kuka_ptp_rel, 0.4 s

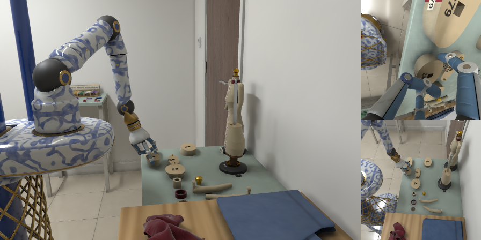R joints -59 56 -6 123 63 -16 5, 353 254 31, 35 -8 -93, 91 -20 36, 70, tips 0 29 102, 45 21 147, -46 21 147. Torso joints 590. Base. Camera 331 -967 533, 13 96 -26, 99 -14 -2

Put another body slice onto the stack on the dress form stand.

PTP_REL {A1 -16.20, A2 -6.28, A3 -22.43, A4 2.92, A5 12.25, A6 17.56, A7 -10.44}
GRIP(55.2)
